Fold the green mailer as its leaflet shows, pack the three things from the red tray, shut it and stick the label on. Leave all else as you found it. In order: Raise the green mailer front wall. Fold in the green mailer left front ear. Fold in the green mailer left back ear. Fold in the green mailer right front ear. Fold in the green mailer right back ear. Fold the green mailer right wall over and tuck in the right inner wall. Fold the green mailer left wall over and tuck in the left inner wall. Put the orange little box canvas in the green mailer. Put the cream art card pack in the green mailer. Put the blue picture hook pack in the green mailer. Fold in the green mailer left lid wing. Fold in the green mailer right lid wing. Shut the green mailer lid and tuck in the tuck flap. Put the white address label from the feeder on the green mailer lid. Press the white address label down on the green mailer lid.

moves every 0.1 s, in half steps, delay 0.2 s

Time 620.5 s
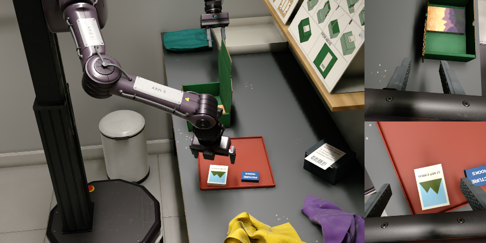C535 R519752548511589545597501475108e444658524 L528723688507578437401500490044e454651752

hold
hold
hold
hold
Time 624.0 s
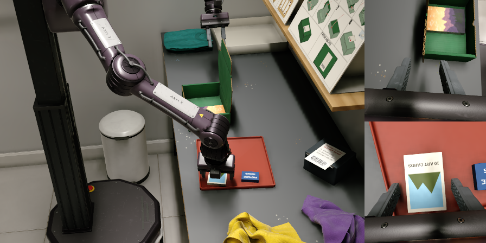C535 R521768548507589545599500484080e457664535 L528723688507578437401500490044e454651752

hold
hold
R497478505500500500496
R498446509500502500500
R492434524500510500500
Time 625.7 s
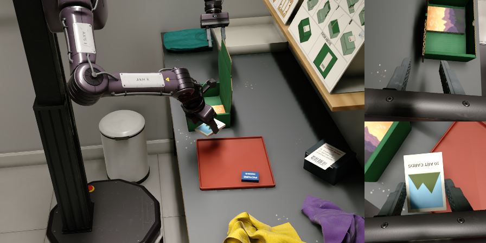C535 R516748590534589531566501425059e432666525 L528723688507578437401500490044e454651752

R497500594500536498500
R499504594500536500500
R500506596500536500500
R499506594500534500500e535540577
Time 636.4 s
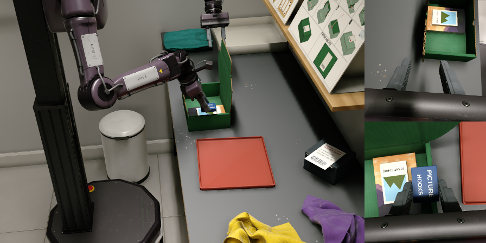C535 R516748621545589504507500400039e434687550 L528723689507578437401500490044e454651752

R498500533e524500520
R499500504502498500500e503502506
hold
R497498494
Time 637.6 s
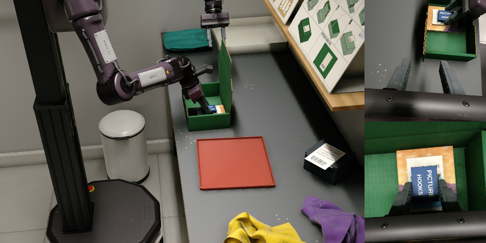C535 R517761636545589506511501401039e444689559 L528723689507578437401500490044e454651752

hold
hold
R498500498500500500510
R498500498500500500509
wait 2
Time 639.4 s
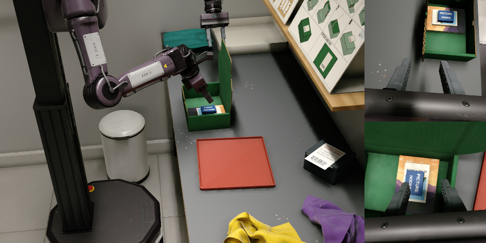C535 R517743627545588518534503406048e435687549 L528723689507578437401500490044e454651752

R501474449506464497500
R501472449506462497500
R501472449504462497500
R503474449504462497500
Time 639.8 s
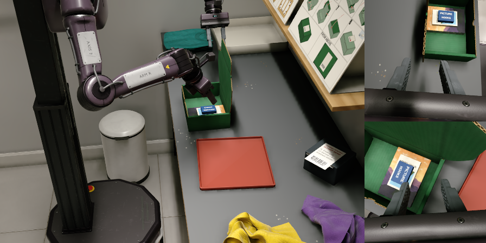C535 R518737615539586534559504420048e433680539 L528723689507578437401500490044e454651752

R503474453506462497500
R509474460506464497500
R515476469504464497500
R521480480504462497500
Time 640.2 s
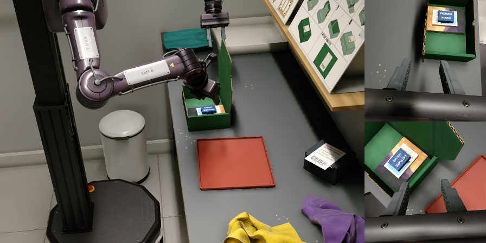C535 R519731604530583547580505441048e435672531 L528723689507578437401500490044e454651752

R526484487503462495500
R532486498505464495500e565488520
R533486504506464497500e577476522
R538486505504462497500e584466527
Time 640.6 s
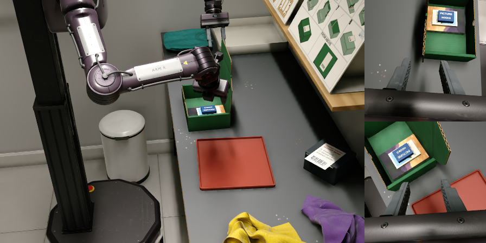C535 R524727599517581556594504466048e444668531 L528723688507578437401500490044e454651752

R538488507504462497500e588460534
R538488507504464497500e587456543
R536486506503466495500e583454550
R523488502501480496500e554470537
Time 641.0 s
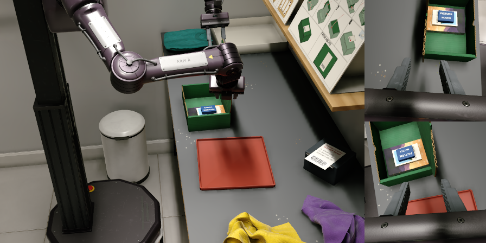C535 R532724600501578562600502495048e461661535 L528723688507578437401500490044e454651752

R506494501500494498500e521488516
hold
hold
R491510508500514502500 L500524480500494502500
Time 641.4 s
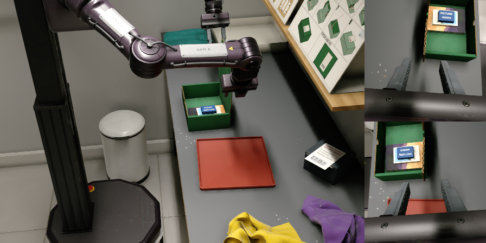C535 R538723601493578563599500511048e471655541 L529723689507578437401500490044e453651752

R485524519500524502500e476514480 L503550461498492502500
R487532527500520502500 L502554455498494502500
R491536530500512502500 L503544463
R494540534 L502526477
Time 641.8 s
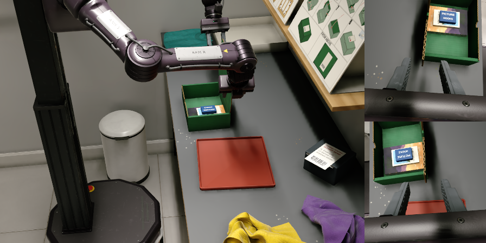C535 R536725603498578563600501502048e468656538 L529728684507577437401499487044e454654750

R496536531 L499508494
R496520521
hold
hold
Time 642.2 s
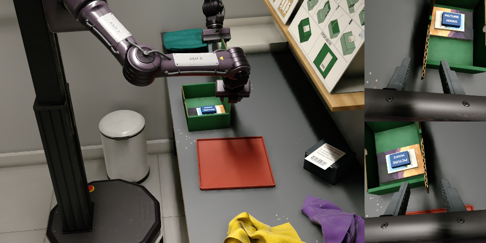C535 R536734609500577563600503497048e467661541 L530735679508577437401498485044e456657746

hold
hold
hold
R498498500500500500460 L498500500500500500460
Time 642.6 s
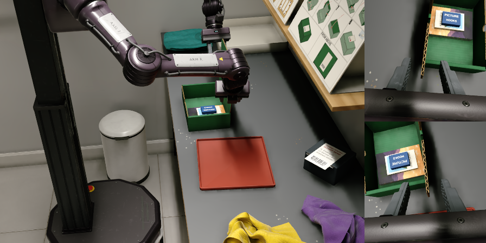C535 R535735610500578563600502497048e467661542 L529735679508577437401498485044e456657746

R498498500500500498460 L498498500500500500460
R496498501500500498460 L498498500500500500460
hold
R498498500500500500460 L496498499
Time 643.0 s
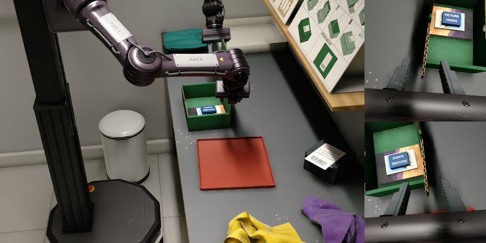C535 R536735610500578563600502497048e467661542 L529735679508577437401498485044e456657746

R498498500500500500472 L496498499500500500468
hold
hold
hold
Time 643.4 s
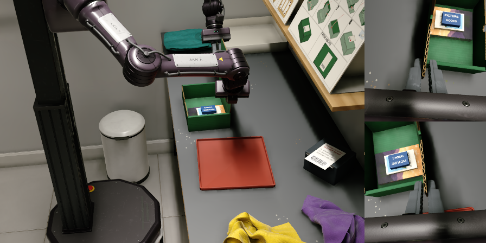C535 R536735610501578563600502497006e467661541 L529735679508577437401498485003e456657746

hold
hold
hold
R494498501500508500500 L494500501500492500500
R490498502500524500500 L490500500500476500500
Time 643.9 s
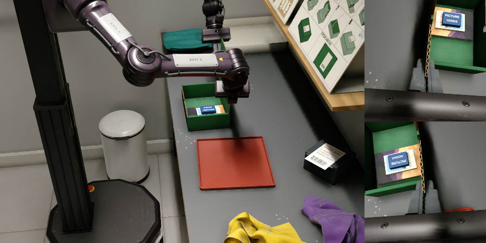C535 R536735610501578563600502497002e467661541 L529735679508577437401498485002e456657746

R486498503500534500500 L487498498500464500500
R484498503500536500500 L485498497500460500500
R486498503500536500500 L487498496500460500500
R489498504500536500500 L489500494500460498500
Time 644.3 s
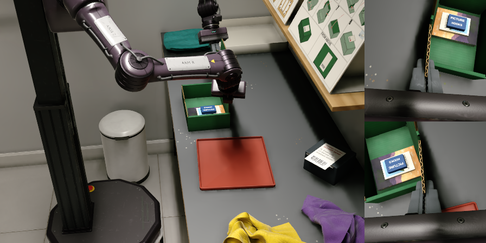C535 R534734610510578562598502482002e460663537 L528735679518578440405499470002e450659750

R489500504500536498500 L491500494500460498500
R487500507500536498500 L488500492500462498500
R487500507500536498500 L488500492500462498500
R487500507500536498500 L488500490500462498500
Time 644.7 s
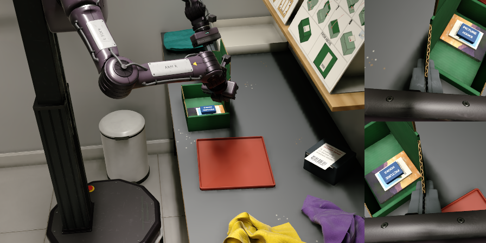C535 R532734611528578557589501455002e451665531 L526735678536578448418499443002e440662754

R487500508502536498500 L488500490499462496500
R487500508501536496500 L488500490499462496500e487514494
R487500508501534496500 L488502490499464494500
R487502508503534493500 L490502488499464494500
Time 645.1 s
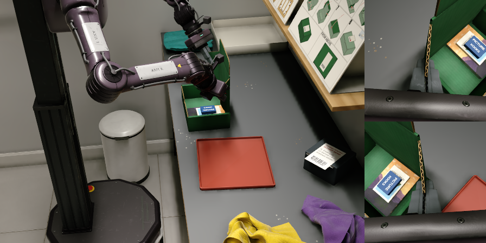C535 R529735612544577547573500432002e443667529 L523735676551577461439501421002e434666755

R488502510503534493500 L490502488499464492500
R488502510502534491500 L490502488498464490500
R488502510504534491500e485522515 L490502488498464490500
R488502510506532489500 L489504486498464488500
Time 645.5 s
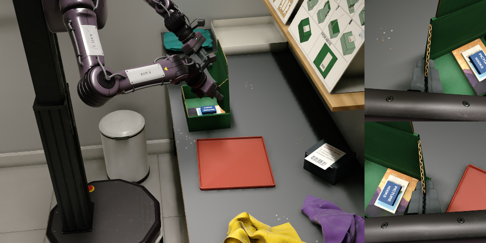C535 R527735614558574533552498414002e438670530 L521735674563574478464503407002e431670753

R490502510506532489500 L491504485495466487500
R488502510508532486500 L492506487495466487500e537520460
R488504510508532486500 L492506487495466485500
R490504510509532484500 L492508487495466485500
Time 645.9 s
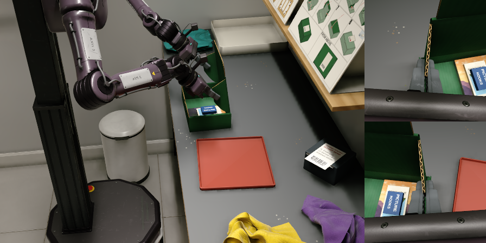C535 R525736616570569518527498404002e434676535 L519736671573568496492502400002e432676746

R489508506508524480500 L490510490496476480500
R486512501507510474500 L484514493501490473500
R481514497504500469500e492512514 L481518495504500469500
R481514497502500467500 L481520497504502469500e481530465
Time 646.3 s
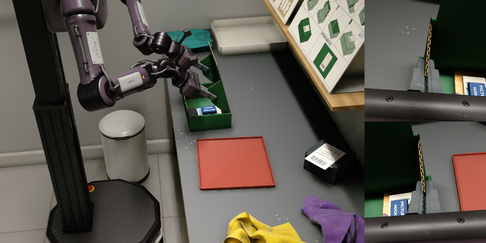C535 R522738618581559505505502400002e434684544 L517737669580559512516498401002e442680734

R484514499502500469500 L484520499504502469500e465536464
R486516499502500469500 L486520499504502469500e460536459
R486518499504500469500 L486522501506502468500e459532455
R486520499504500469500 L488522500506500468500e454532448
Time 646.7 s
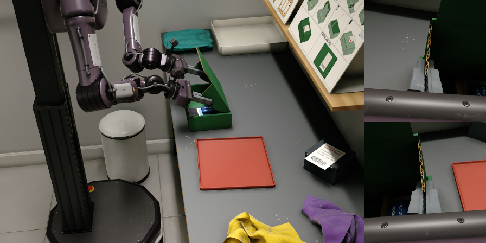C535 R519741617593536506505503400002e431687548 L514741668592537514516497401002e438687726

R490514500502500477500 L490518500503500475500e457526455
R494506501500500490500 Le478514478
R496500501 L498504500
hold
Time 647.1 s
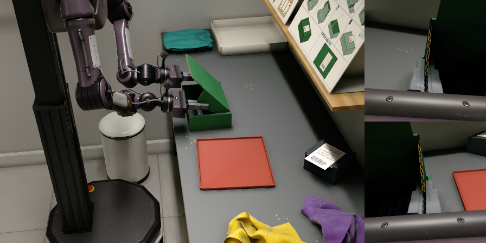C535 R516745617599514507507503400002e428691556 L511745668598515514515496401002e429693716

hold
L498498500500500500500
hold
hold
hold
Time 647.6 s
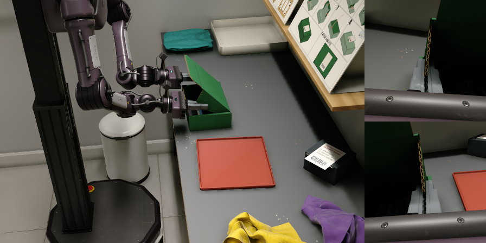C535 R516746617599514507507503400002e428692557 L511745668598514514515495401002e428694716

L498498500500500500500
hold
hold
hold
L498500500500500498540
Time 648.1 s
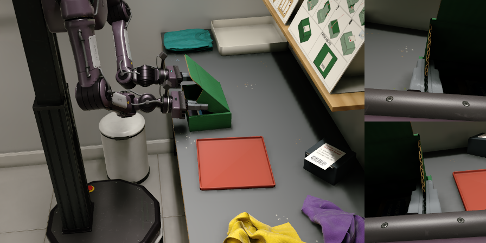C535 R516746617599514507507503400002e428692557 L511745668598514514515496401002e428694716

L498500500500500498540
L498498500500500500540
L498498500500500500540
L498498500500500498540
L498498500500500498540
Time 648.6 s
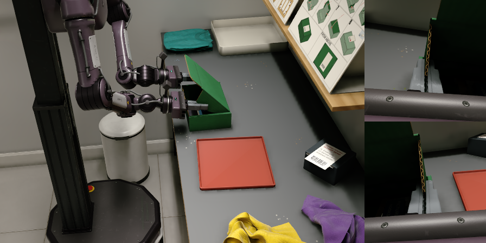C535 R516746617599514507507503400002e428692557 L511745668598514514514496401003e428694716

L498500500500500500530
hold
L498498500
hold
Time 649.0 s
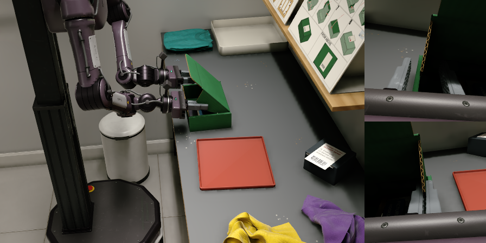C535 R516745617599514507507503400002e428692556 L511745668598514514514496401050e428694716

L487498498502502500500
L450494493509508502500e463504517
L417488491516514507500e434502539
L421478505520520510500e436488563
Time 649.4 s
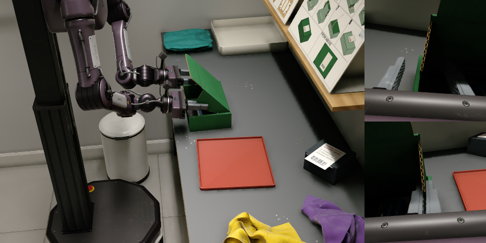C535 R516746617599515507507503400002e428692556 L510745668598514513514496401062e428694716

R498498500 L445468522524522510500e452472580
L470464536524524510500e462458591
L487464541525526512500e471448593
L493462540525526512500
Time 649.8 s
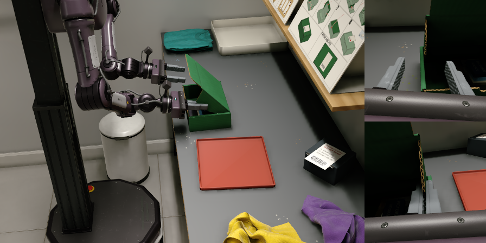C535 R516745617599514507506503400002e428692557 L494741669598520502500512401062e415691729

L494458534525524512500
L499458525525524512500
L503458516527524511500
L507456507527524511500
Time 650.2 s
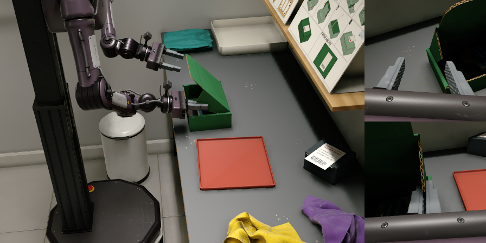C535 R516746617599515507507503400002e428692557 L493732678595530488479530407062e412678749

L514452497525524512500
L520450486523524512500
L523450479525524512500
L522450478525526512500
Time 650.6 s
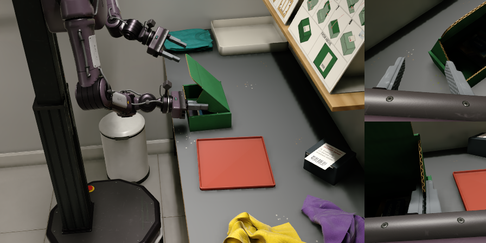C535 R516746617599514507507503400002e428692557 L495723680588541478460544420062e414664761

L523450473525526512500
L522456467525524512500
L521464461525524514500
L521476447525526514500
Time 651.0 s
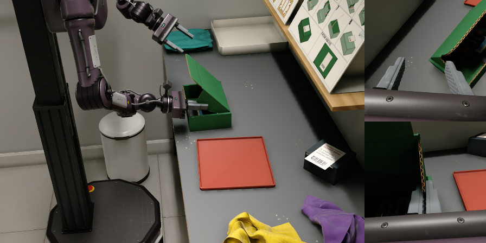C535 R516746617599514507507503400002e428692557 L500712675579554471442554439062e419654766

L523492437527526513500e585528464
L522508421527524513500e605548440
L522516410525524514500
L521520407525526514500
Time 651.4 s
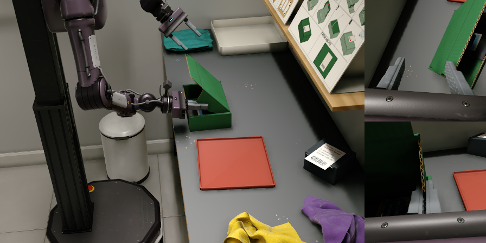C535 R516746617599514507507503400002e428692557 L506706664568566469427557462062e432656762

R498498498502500498500 L512522414525524514500
L484532446515514514500
L459542479503504516500
L459554498497500517500
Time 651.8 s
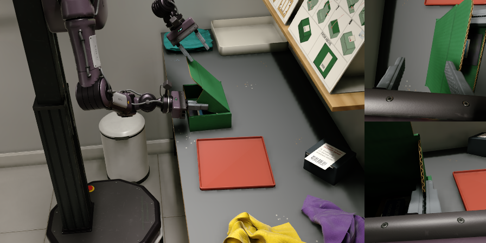C535 R516746617599515507507503400002e428692557 L511710644556578471417555487062e453667740

L474564501497502519500
L493568503499502518500
L511566504499500514500
L525560505500500508500
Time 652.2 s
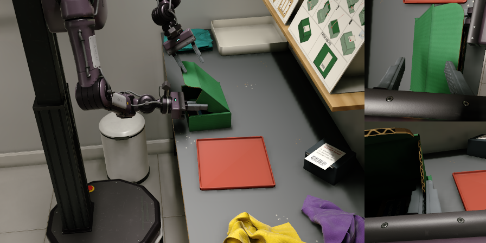C535 R516746617599512507507503400002e428692557 L505721641546584471411544488061e453671736

L532550508501502504500
L522528508
hold
hold
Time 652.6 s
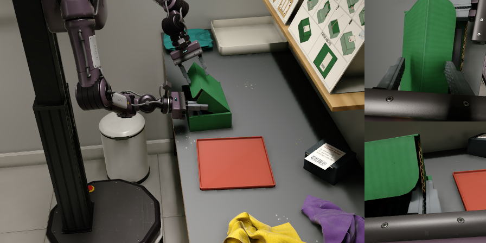C535 R516746617599514507507503400002e428692557 L510733642539587470408537488062e453672735

hold
L500504502500500498462
hold
L500506502
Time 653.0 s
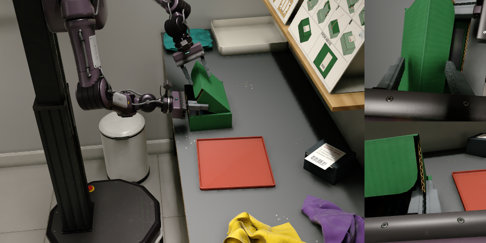C535 R516746617599514506506503400002e428692557 L510734642539587470408537489062e453672735

L502506502
L500504502
L496506501500500500500
hold
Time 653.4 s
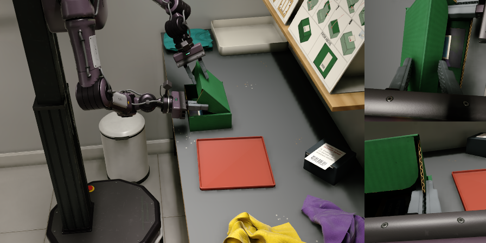C535 R516746617599515506506503400002e428692557 L511734642539587470408538488033e453672735

hold
L498498500500500500500
hold
hold
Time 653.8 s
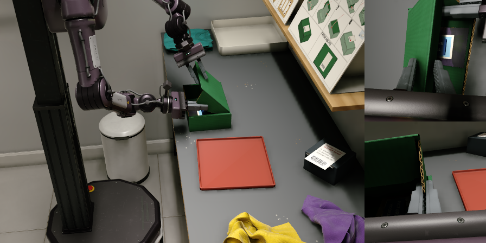C535 R516746617599515507506503400002e428692557 L512734643540587470408538488027e453672735

hold
L498498500500500500500
hold
hold
L498500500
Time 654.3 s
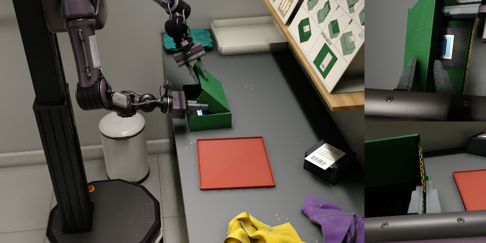C535 R516746617599514507507504400002e428692557 L512734643540587471409539488026e453672735

hold
R498498500500500498510 L498500500500500500503
hold
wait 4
R473496499 L498500500500500500497
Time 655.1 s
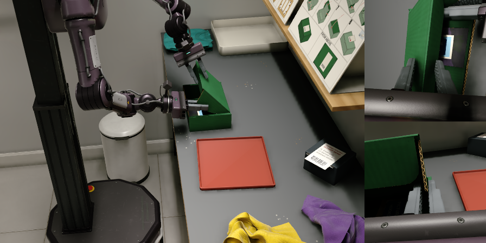C535 R516746617599514507506503400012e428692557 L512734643540587471408539488030e453672735

R430490495e450498485
R406484487498498498500e424492476 L494510499500500492500
R410482476493496497500e425484469 L483526495502502479500
R442482462485492495500e446476459 L475538495503502471500
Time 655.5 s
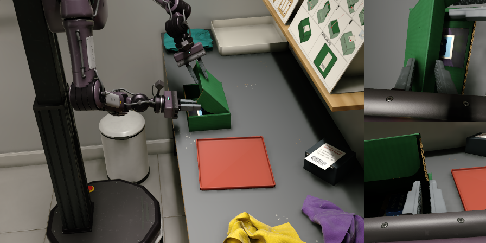C535 R507744617599514507507503400012e423692555 L512734643541586471409539488030e453672735

R484484446476486492500e474466446 L477538496504500467500
R511482439472482491500e502460436 L483534497504500467500e519480503
R519480437471482489500 L486536499504500467500
R522474443471482489500 L486536501504500465500
